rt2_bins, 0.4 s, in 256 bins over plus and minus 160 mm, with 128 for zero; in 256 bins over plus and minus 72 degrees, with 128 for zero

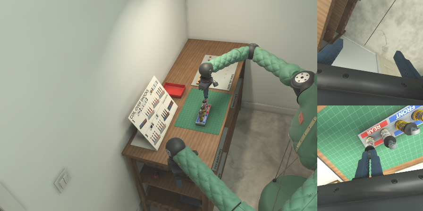R 627 -425 137, 0 0 -100, 57 82 0, 6. L 821 257 230, 0 0 -100, 0 100 0, 110. Base. Camera 755 1018 1395, 10 -73 -67, -99 -3 -12

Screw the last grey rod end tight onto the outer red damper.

0 128 128 128 128 128 46 255 128 128 128 128 128 128 0 128 128 128
